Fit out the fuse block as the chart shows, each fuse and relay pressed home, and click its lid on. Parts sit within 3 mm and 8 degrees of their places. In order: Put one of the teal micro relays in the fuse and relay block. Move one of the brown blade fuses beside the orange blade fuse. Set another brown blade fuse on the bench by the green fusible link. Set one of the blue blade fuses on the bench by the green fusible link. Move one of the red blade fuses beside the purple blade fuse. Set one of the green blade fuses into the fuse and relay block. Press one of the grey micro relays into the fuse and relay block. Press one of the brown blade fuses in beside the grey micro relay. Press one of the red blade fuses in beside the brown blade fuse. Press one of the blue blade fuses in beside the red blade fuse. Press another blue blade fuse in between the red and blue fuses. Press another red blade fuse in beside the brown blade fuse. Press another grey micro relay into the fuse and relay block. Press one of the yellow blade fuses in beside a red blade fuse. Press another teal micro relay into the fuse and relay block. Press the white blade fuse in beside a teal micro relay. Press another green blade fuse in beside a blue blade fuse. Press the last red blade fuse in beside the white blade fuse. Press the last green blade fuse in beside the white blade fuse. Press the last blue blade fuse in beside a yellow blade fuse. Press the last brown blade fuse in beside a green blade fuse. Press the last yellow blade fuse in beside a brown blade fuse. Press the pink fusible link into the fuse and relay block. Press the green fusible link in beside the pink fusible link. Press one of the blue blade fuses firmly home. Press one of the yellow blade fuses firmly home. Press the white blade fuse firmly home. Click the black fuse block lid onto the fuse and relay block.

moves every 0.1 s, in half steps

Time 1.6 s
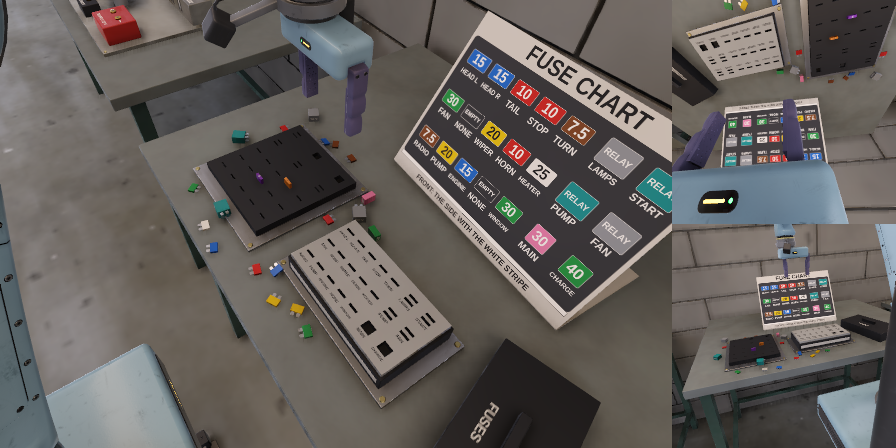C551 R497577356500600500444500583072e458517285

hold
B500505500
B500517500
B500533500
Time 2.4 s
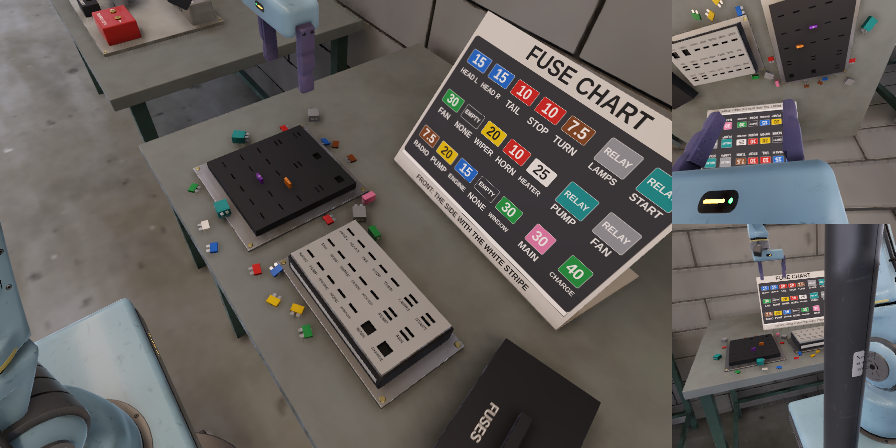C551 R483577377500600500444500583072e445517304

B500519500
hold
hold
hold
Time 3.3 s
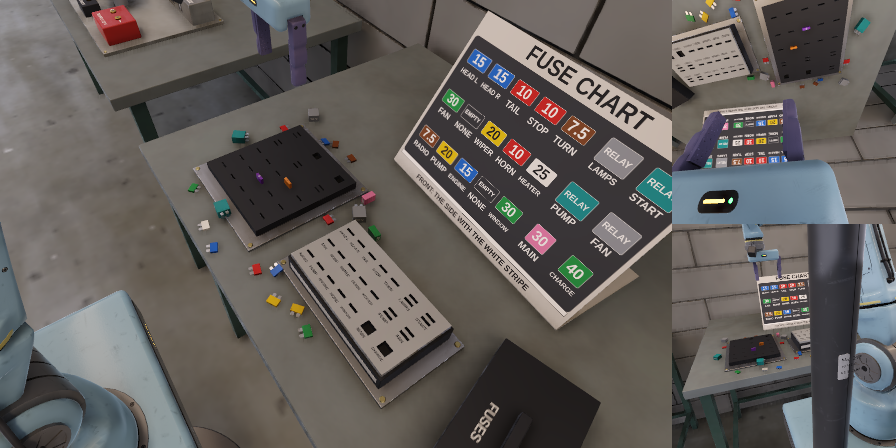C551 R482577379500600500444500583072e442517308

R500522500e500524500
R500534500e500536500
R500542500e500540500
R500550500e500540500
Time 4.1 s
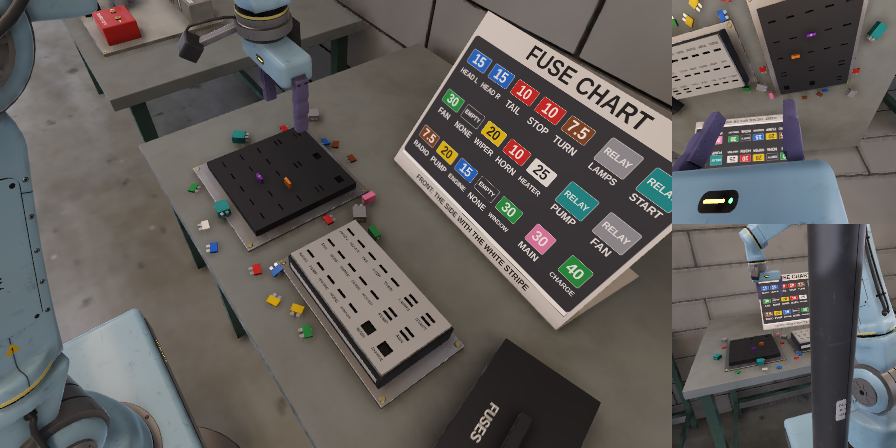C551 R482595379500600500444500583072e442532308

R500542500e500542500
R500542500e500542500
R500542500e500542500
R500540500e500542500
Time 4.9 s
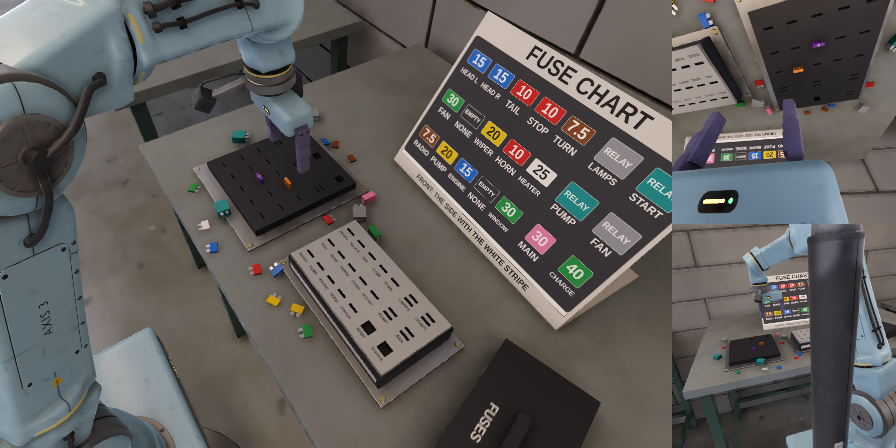C551 R482613379500600500444500583072e442551308

R500542500e500542500
R500540500e500540500
R500540500e500540500
R500532500e500540500
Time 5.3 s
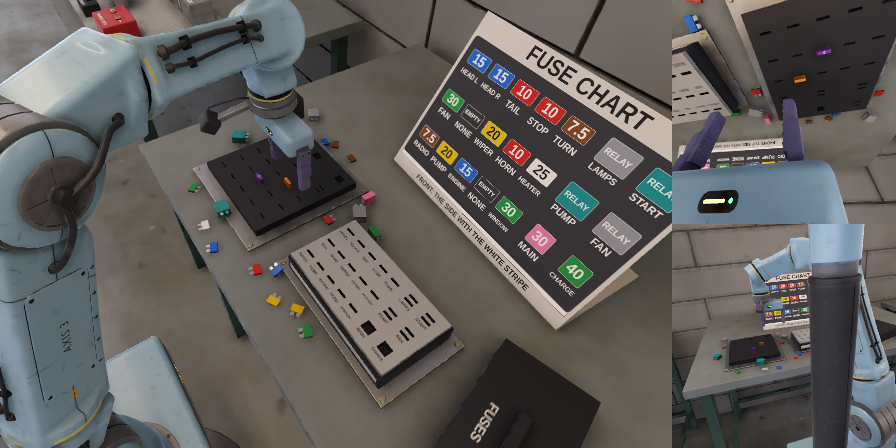C551 R482623379500600500444500583072e442560308

R500520500e500532498
R500508500e500516500
hold
hold
hold
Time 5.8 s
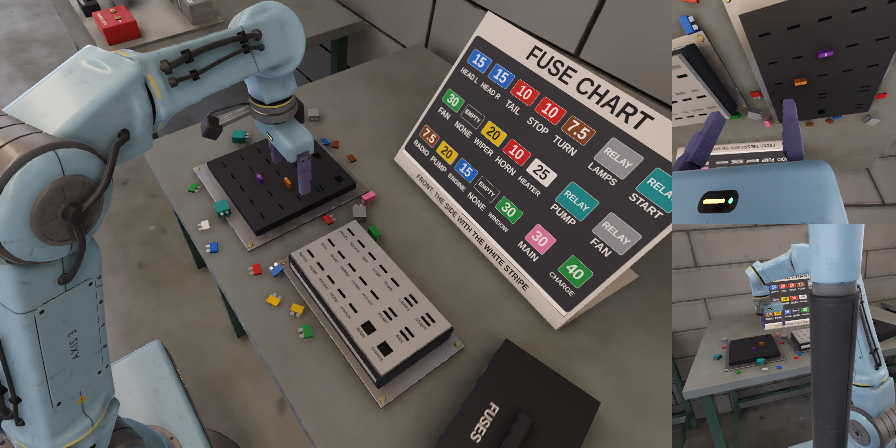C551 R482624379500600500444500583072e442564308

hold
R492500517500502498500
R480498537501506496460
R464498565503514492460
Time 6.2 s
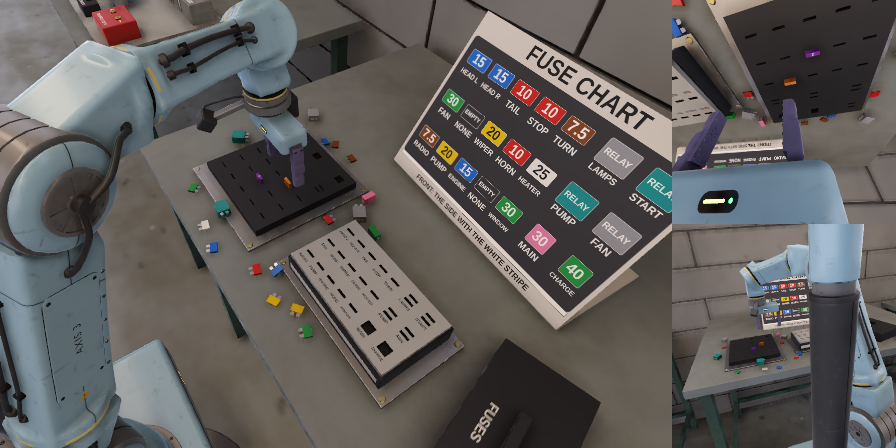C551 R479624384502600501447501585068e442565310

R452496585504524485460
R446498599505532479466
R446502601507538475500
R446510601507540475500
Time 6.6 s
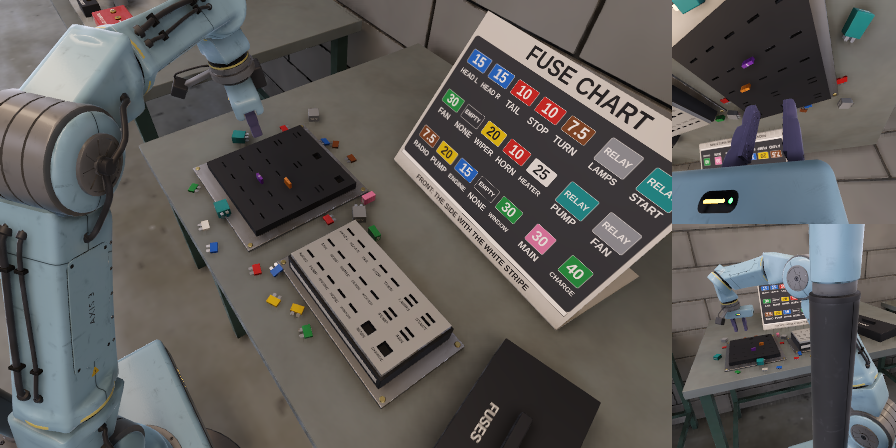C551 R467624406519598502471504596029e439569323

R446518601509544473500
R451532593509544473500
R452546587507540473500
R467558562506528481500
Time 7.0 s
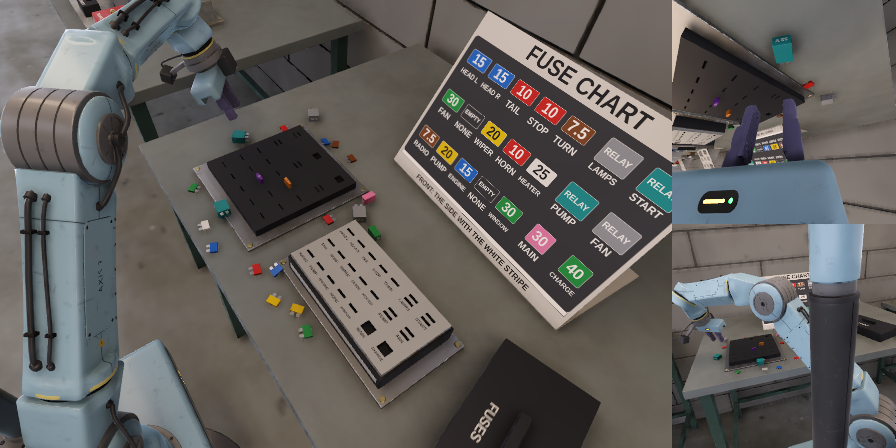C551 R456632426538592498502502600029e430581343

R482560534505514489500
R496542513501506496500
R499526504
R502510500
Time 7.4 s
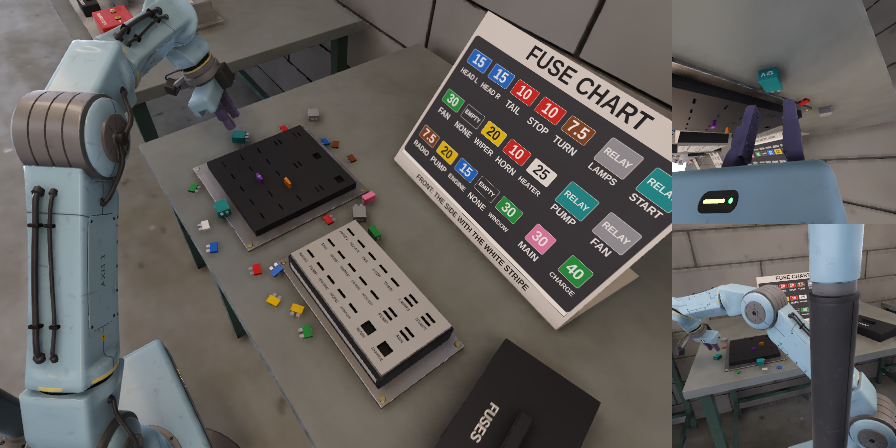C551 R455640428541591497506500600029e427586349

hold
hold
hold
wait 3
R498522498
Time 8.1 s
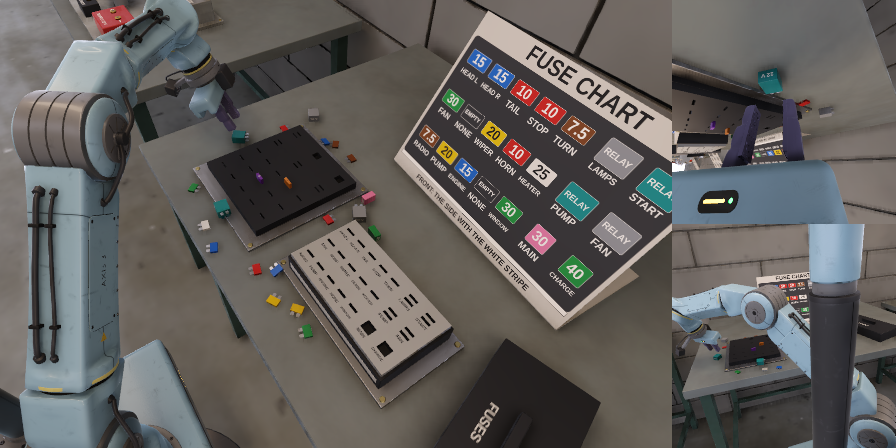C551 R455640428541591497506500600029e428586349

R496544499500502500500
R496540500
R498526500
R500514498
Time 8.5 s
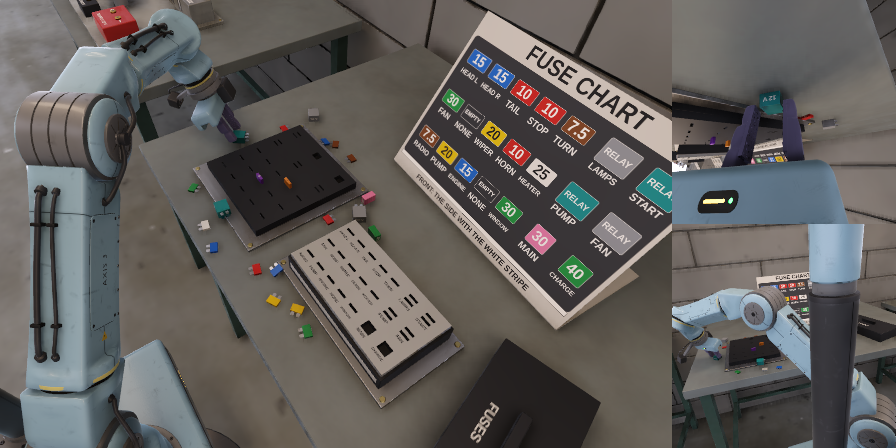C551 R454648428541591497507500600029e427587350

R500510500500500500494
R500504500
R500502498
R500500498500500500497
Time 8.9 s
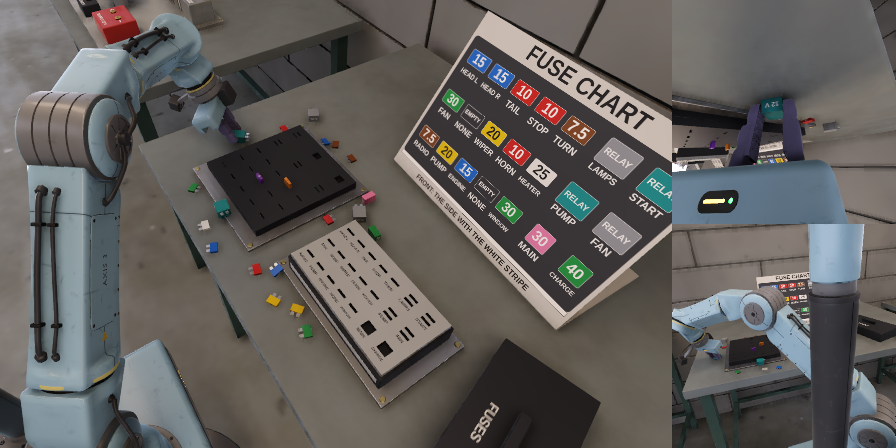C551 R454649428541591497507500600023e428587350

R500500498500500500490
R500500498500500500490
R500500500500500500490
R500500500
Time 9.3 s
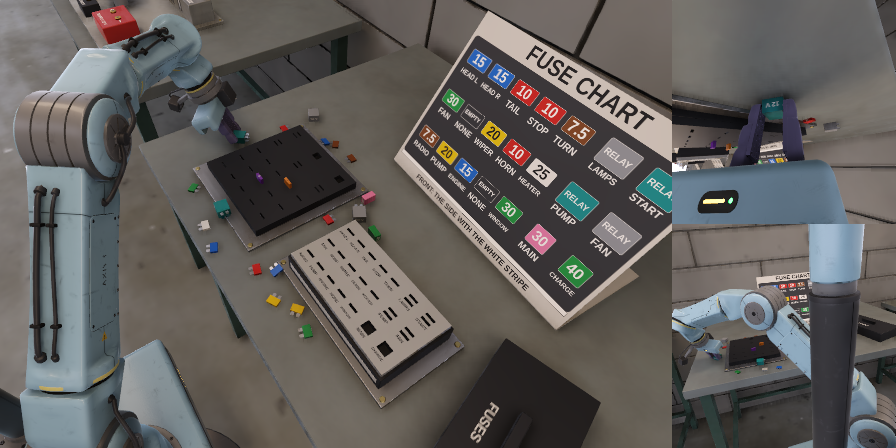C551 R454649428541591497507500600022e428586349

hold
hold
hold
R502478498
R505456491500502504500
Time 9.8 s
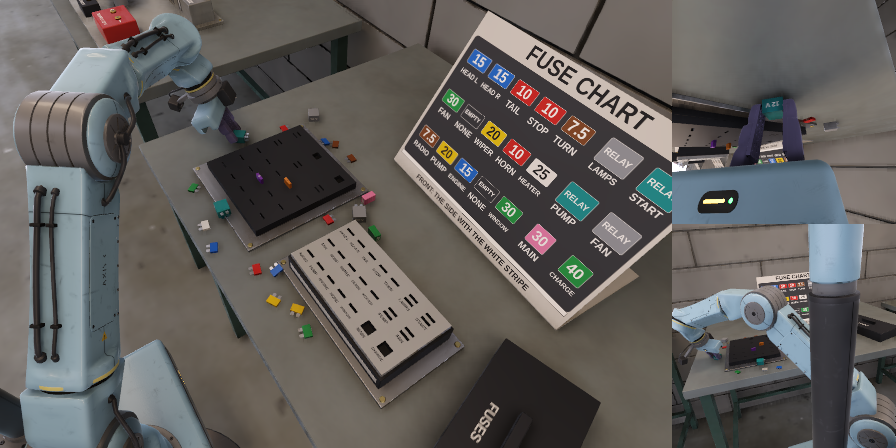C551 R454649428541591497507501600022e427586349

R528438464503510524500
R552434435506518546500
R570442413515526557500
R575454402521532558500
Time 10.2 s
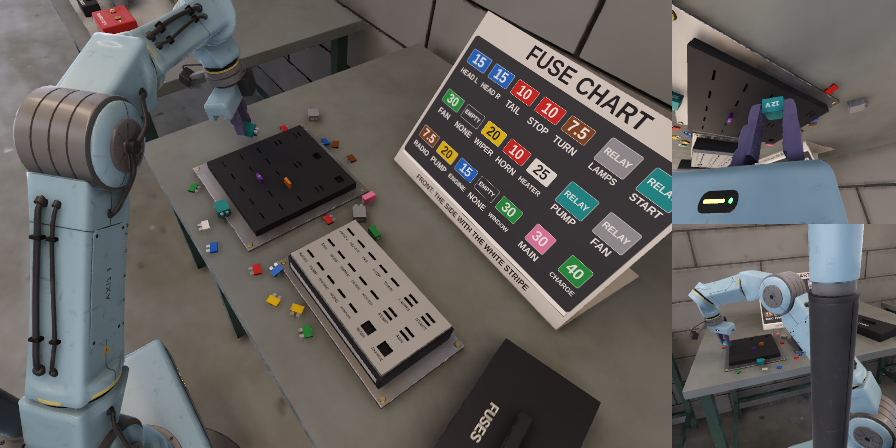C551 R464634415513599499520498598022e438577336

R578466398529536553500
R580474395536542548500
R581478393542548543500
R580482395543550537500
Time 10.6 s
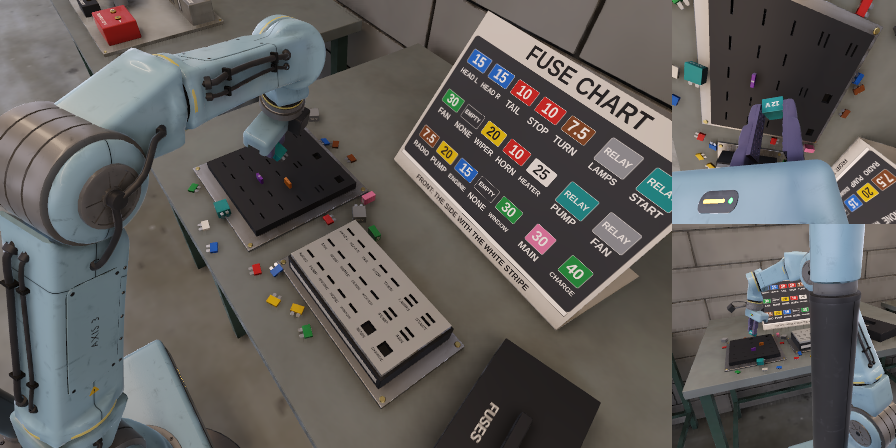C551 R482628393481594527552487585022e447566312

R581484393544554529500
R581486393545560523500
R578490398545562519500
R576492398542566515500
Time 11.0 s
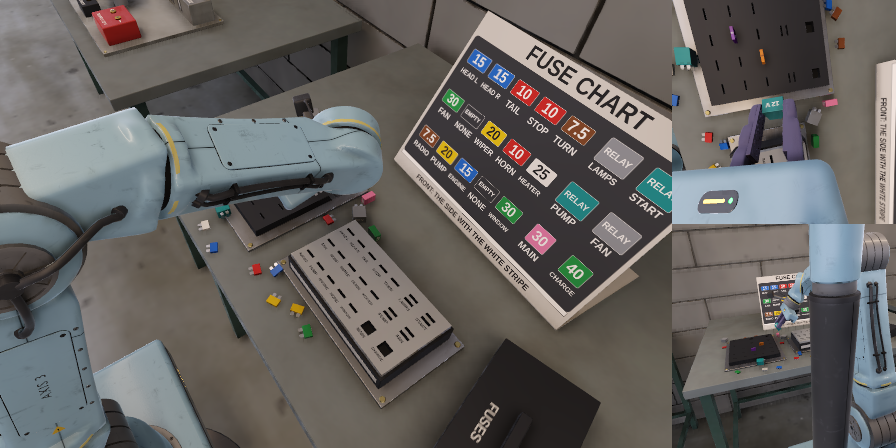C551 R497626372483578560582477553022e443561293

R574494398540570511500
R571496403535570508500
R573498402533572508500
R569498403531572508500
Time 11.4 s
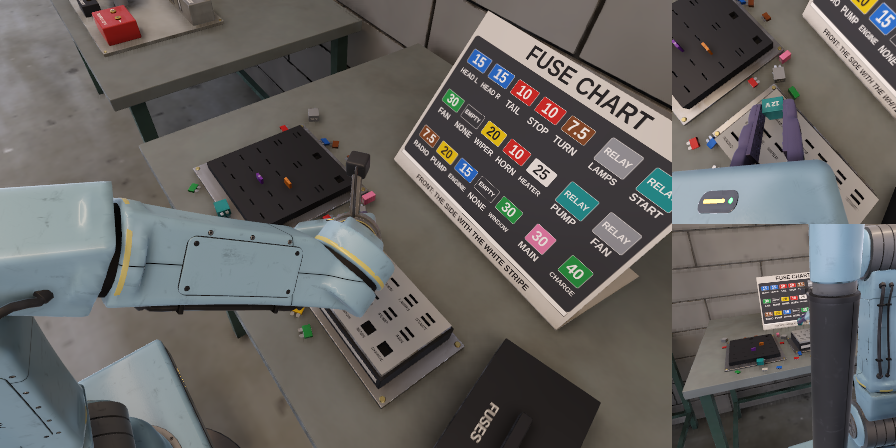C551 R515624347521554581597478490022e436559284

R565500405527572507500
R563502410525572507500
R558504418521570509500
R555506421519566510500
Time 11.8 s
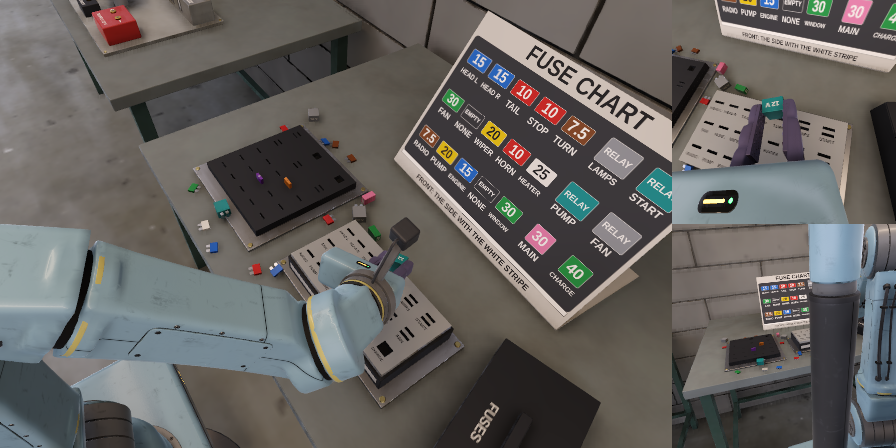C551 R528625329555543571582488444022e432558280

R549510427515554508500
R543514440511540509500
R526516467507524505500
R509514491
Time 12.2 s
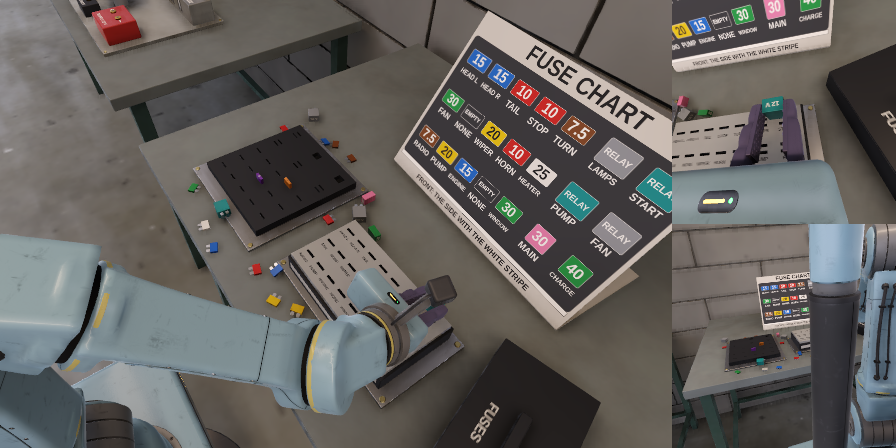C551 R538628314576541550555501416022e433558280

R502510502
hold
hold
hold
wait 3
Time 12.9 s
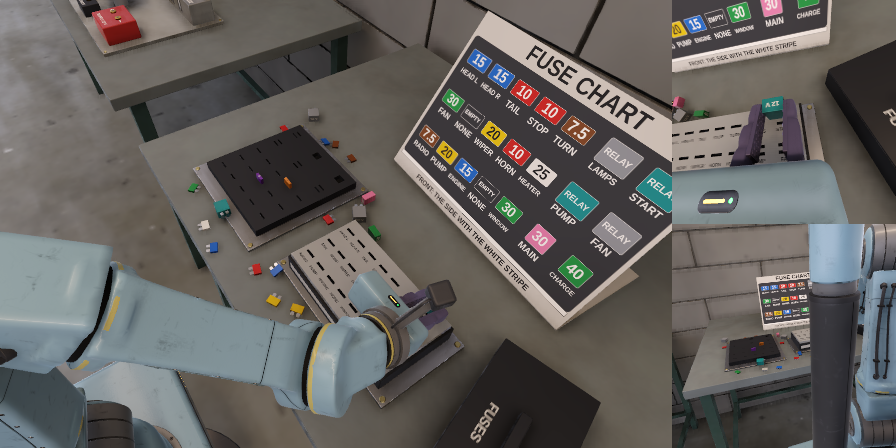C551 R538629314576541550555501416022e434559281

R498506498
R498512498
R498514498
R498514498
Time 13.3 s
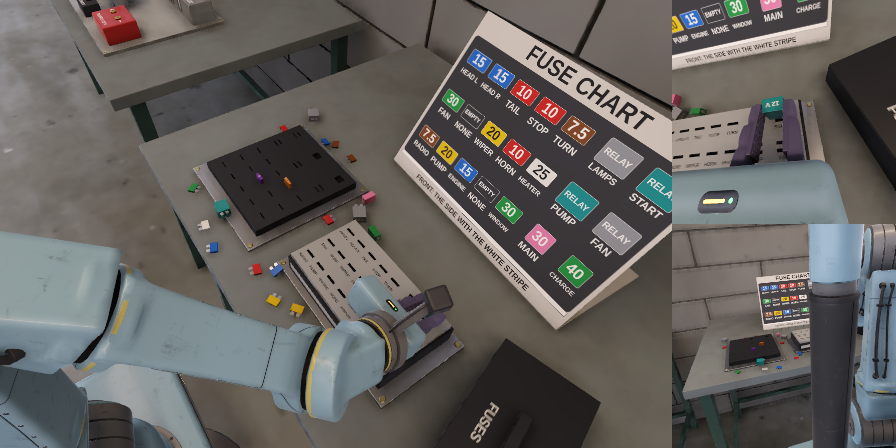C551 R537632314576541550555501416022e436559281

R500512500
R502510500
R500510500498498500500
R500514502
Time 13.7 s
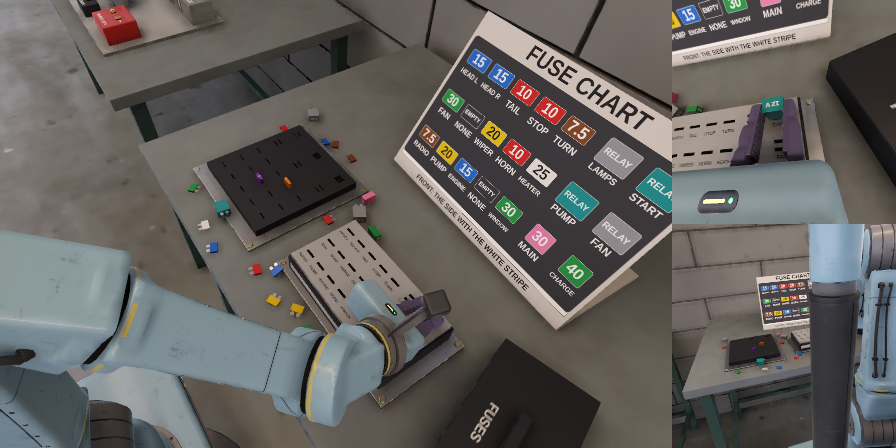C551 R537633314576541551555500417022e437559282

R500520502
R502526502498500502500
R502526502
hold
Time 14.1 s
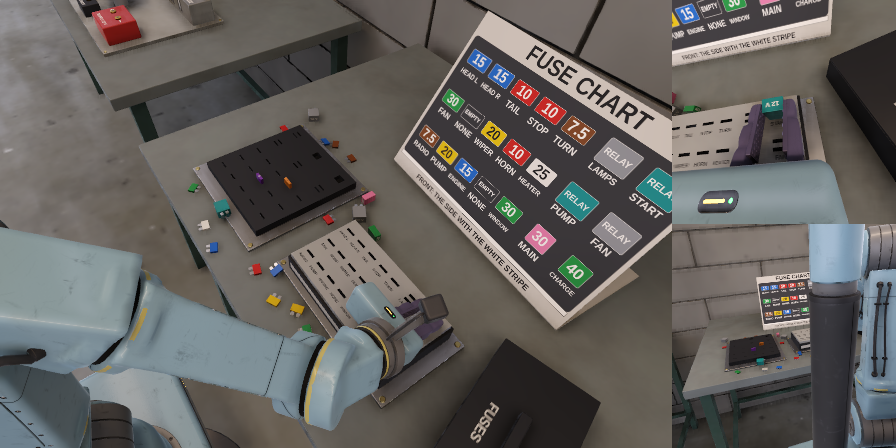C551 R537635314577539551555500417022e439559282

hold
R500510502498500502500
R500504500500500500510
R500502500500500500504
hold
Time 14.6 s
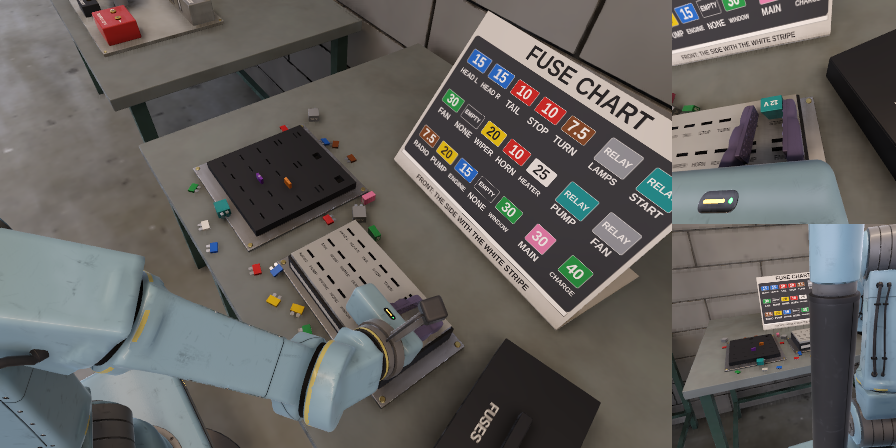C551 R537635314577539551555500416032e439559282

R500498500
hold
hold
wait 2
R496494497
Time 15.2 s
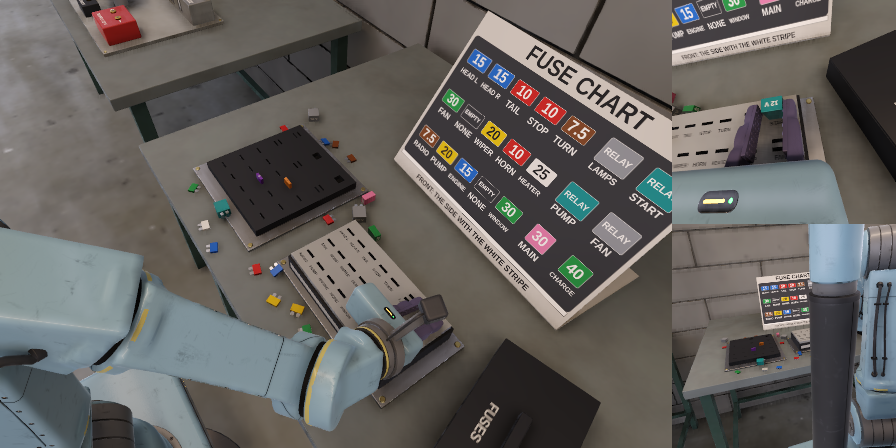C551 R537635314577539551555500417026e439559282

R489486491
R485468490
R487456494498498498500
R491462511489486493500
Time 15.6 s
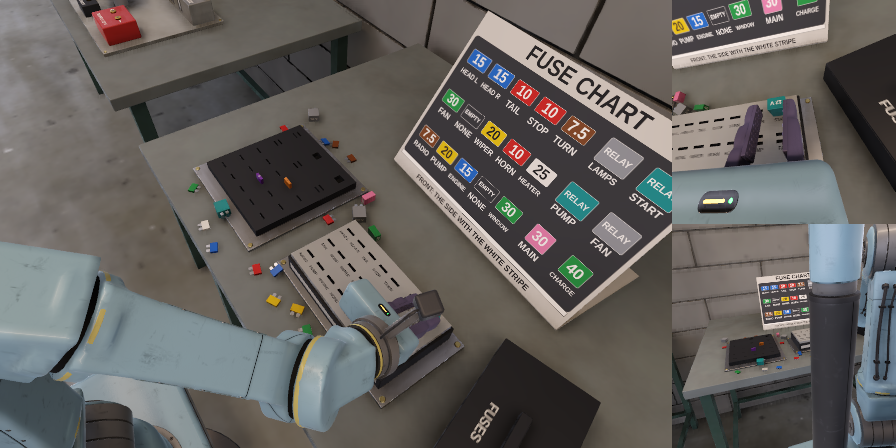C551 R535629312577539551556500417026e431558279

R494478533480472488500
R493484557468456482500
R487488574459446477500
R487492586456440473500
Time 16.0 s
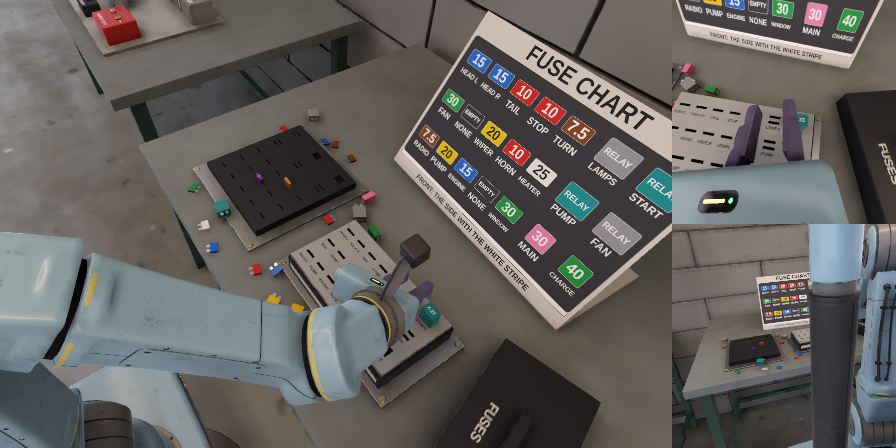C551 R533624323564543563576474440026e432558280

R485494591454438471500
R483496593454438473500
R481498591454440473500
R481502591454440473500
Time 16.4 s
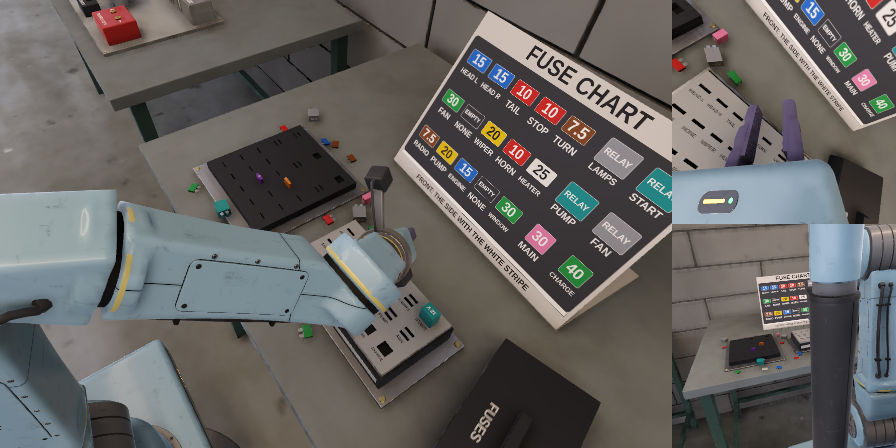C551 R529623344542556571583445494026e438559285

R479502593454440473500
R480504595454440473500
R480506595456440473500
R479510593454440473500
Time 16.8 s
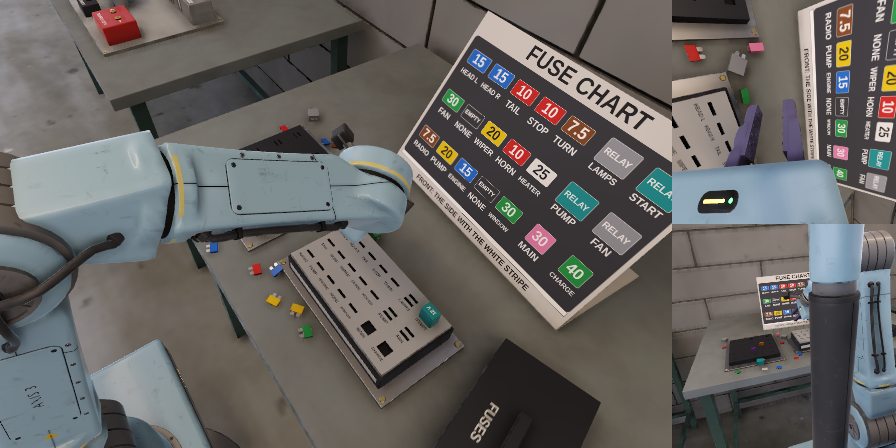C551 R525624365523573564560437549026e445561293

R477512593454440473500
R477514593454440473500
R477518593454440473500
R477522593454438471500
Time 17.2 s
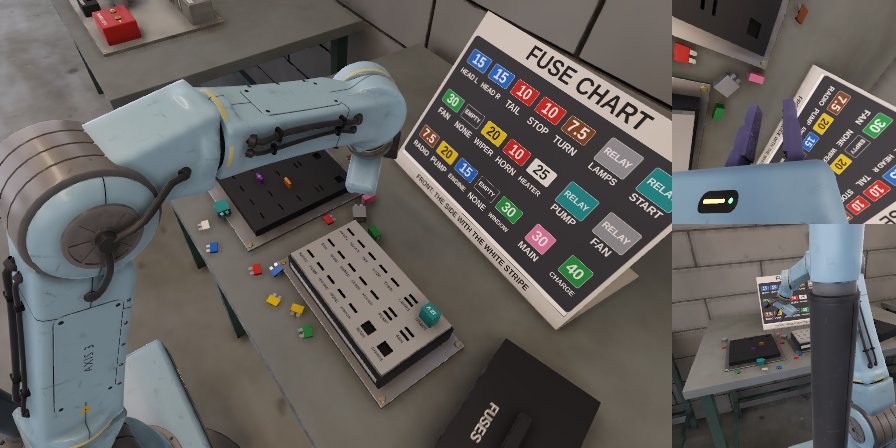C551 R520627385514589544516454587026e453567308

R477526592454440471500
R477532592454442473500
R479540587457444475500
R483552573467456480500
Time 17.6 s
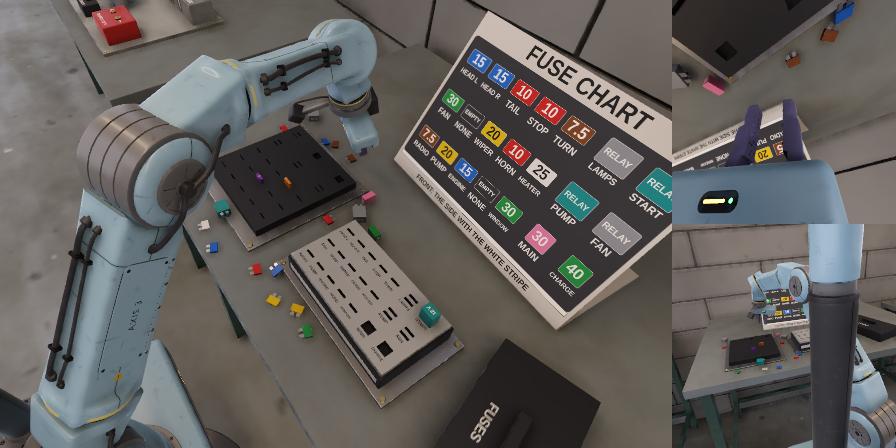C551 R515633403518596522472484595026e458579329

R487558554478470487500
R495544527489486493500
R499526508
R500512500
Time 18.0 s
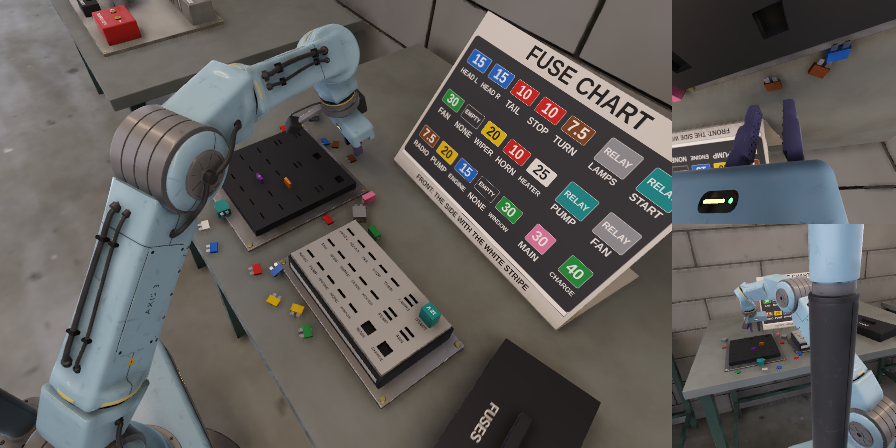C551 R513644413523597511454501589026e458585338

R500504500
hold
hold
hold
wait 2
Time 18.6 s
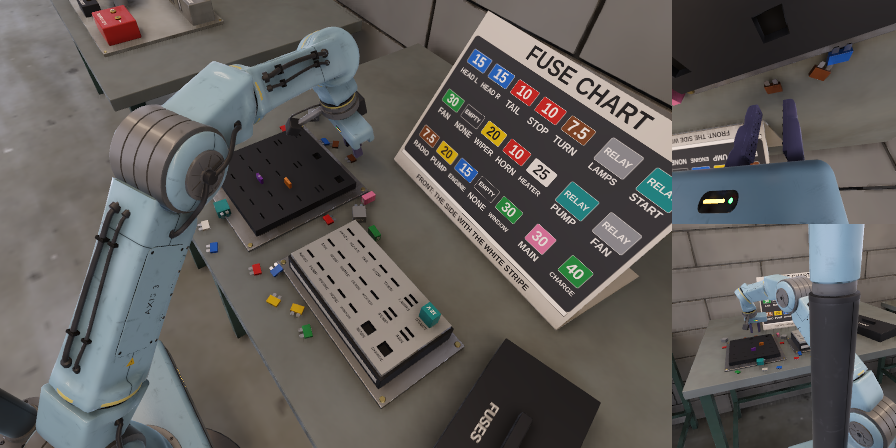C551 R513644413523597512454500589026e458585338

R500514500502498498500
R500526500
R500526500
R500520500500500498500
